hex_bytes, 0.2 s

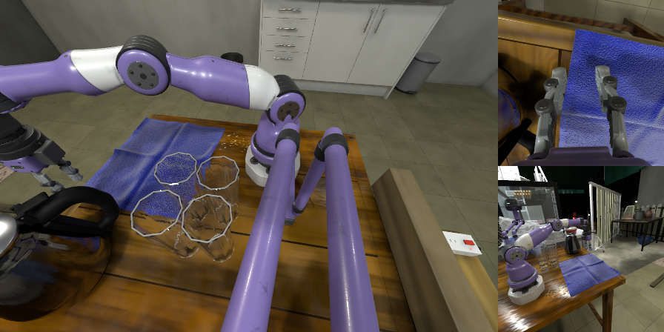R -407 339 222, -7 100 0, -4 0 100, 30. Camera 400, 0 78 63, 100 0 0

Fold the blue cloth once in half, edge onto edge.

7FA7FF7FE7FC807802A1B
